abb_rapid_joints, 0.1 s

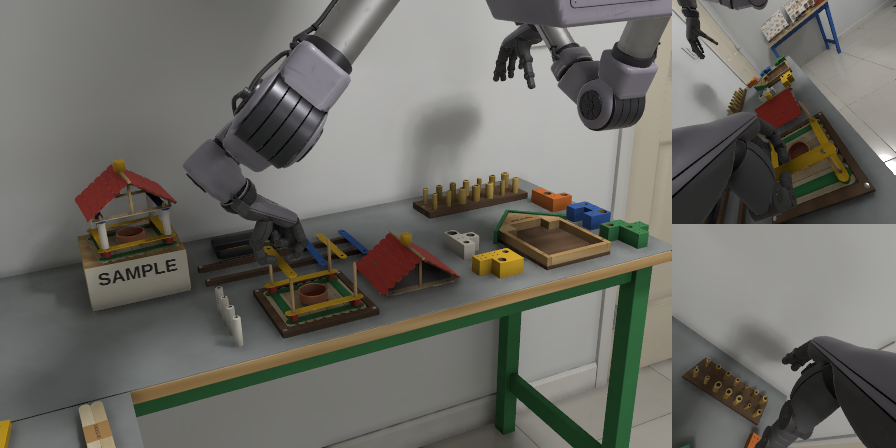R joints 14 -3 117 -3 -94 -1, 511 -259 317, 0 0 -100, 100 0 0, 96, tips 15 -12 123, 26 105 124, 5 106 125, -16 106 122, -40 102 103. L joints -21 47 100 83 -68 -85, 277 400 101, 0 0 -100, -17 99 0, 5, tips 16 -31 108, 22 -57 110, 5 -45 65, -12 -43 57, -28 -39 52. Torso joints 638. Base. Camera -826 727 628, 86 -34 -37, -39 -92 -5
T_ROB_R: MoveAbsJ [14.3,-2.9,116.5,-2.6,-93.7,-1.3], vmax, fine, tool0;
T_ROB_R: g_MoveTo 96.0;
T_ROB_R: Set_thumb [15.0,-12.0,123.1];
T_ROB_R: Set_index [25.9,105.4,124.4];
T_ROB_R: Set_middle [5.0,106.3,125.3];
T_ROB_R: Set_ring [-16.1,106.2,121.7];
T_ROB_R: Set_little [-39.7,102.0,103.2];
T_ROB_L: MoveAbsJ [-21.3,46.8,100.2,82.9,-68.3,-84.6], vmax, fine, tool0;
T_ROB_L: g_MoveTo 4.7;
T_ROB_L: Set_thumb [15.6,-31.3,108.5];
T_ROB_L: Set_index [21.8,-57.3,110.1];
T_ROB_L: Set_middle [5.0,-44.6,64.5];
T_ROB_L: Set_ring [-11.7,-42.6,57.2];
T_ROB_L: Set_little [-27.6,-39.3,52.2];
Set_torso [637.6];
Set_base [0.0,0.0,0.0];

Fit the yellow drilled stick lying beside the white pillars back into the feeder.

T_ROB_L: MoveAbsJ [-20.1,44.8,98.1,81.5,-69.3,-86.2], vmax, fine, tool0;
T_ROB_L: g_MoveTo 0.0;
T_ROB_L: Set_thumb [16.5,-35.9,106.6];
T_ROB_L: Set_index [21.8,-53.9,107.4];
T_ROB_L: Set_middle [5.0,-44.7,64.6];
T_ROB_L: Set_ring [-11.6,-42.7,57.3];
T_ROB_L: Set_little [-27.1,-38.6,52.8];
